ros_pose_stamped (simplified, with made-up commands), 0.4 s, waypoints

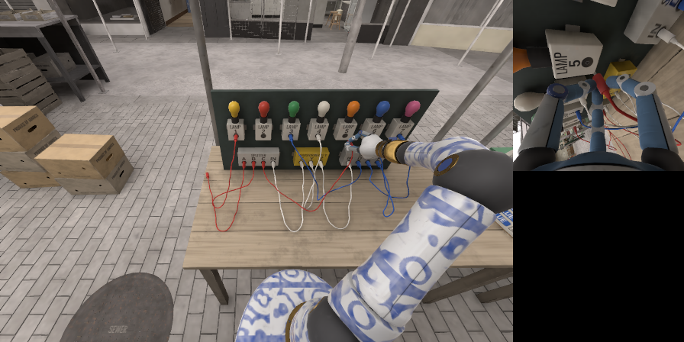R 670 -240 267, 83 28 -49, -55 23 -80, 12, tips 0 -12 145, 19 11 145, -8 3 145. Base. Head 0 46. Camera 20 151 773, 70 0 -72, 0 -100 0
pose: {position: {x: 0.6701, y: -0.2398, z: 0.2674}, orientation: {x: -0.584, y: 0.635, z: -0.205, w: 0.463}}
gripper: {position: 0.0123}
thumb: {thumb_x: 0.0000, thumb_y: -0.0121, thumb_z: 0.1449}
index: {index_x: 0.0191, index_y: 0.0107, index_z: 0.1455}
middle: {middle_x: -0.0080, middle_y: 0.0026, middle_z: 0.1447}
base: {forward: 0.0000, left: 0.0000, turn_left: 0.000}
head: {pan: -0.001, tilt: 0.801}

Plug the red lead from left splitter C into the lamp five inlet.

pose: {position: {x: 0.6943, y: -0.2366, z: 0.2676}, orientation: {x: -0.604, y: 0.627, z: -0.182, w: 0.456}}
gripper: {position: 0.0000}
thumb: {thumb_x: 0.0000, thumb_y: -0.0091, thumb_z: 0.1429}
index: {index_x: 0.0108, index_y: 0.0068, index_z: 0.1426}
middle: {middle_x: -0.0010, middle_y: 0.0006, middle_z: 0.1417}
base: {forward: -0.0001, left: 0.0003, turn_left: 0.000}
head: {pan: -0.003, tilt: 0.800}
